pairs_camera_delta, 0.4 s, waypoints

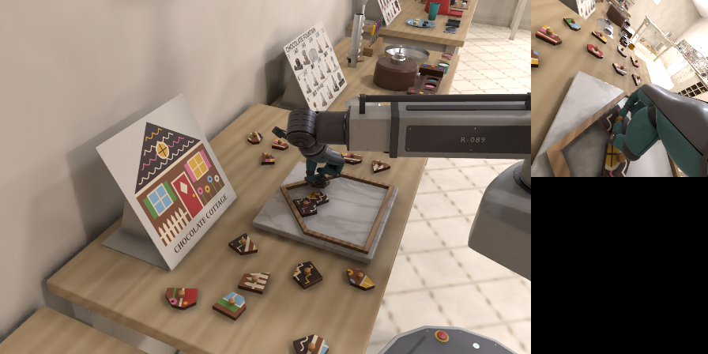R 140 11 1214, -5 83 56, 72 -35 60, 0, tips 18 36 104, 19 58 104, 7 32 71, -8 29 65, -17 31 56. Base. Camera 721, 4 -83 -55

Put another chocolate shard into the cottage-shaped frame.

position x=+1 y=+7 z=+2 rotation rx=+0.1 ry=-1.2 rz=-0.8 thumb thumb_x=+0 thumb_y=+4 thumb_z=-3 index index_x=+1 index_y=-6 index_z=-4 middle middle_x=+0 middle_y=+0 middle_z=+0 ring ring_x=+0 ring_y=+0 ring_z=-1 little little_x=+1 little_y=-1 little_z=+1
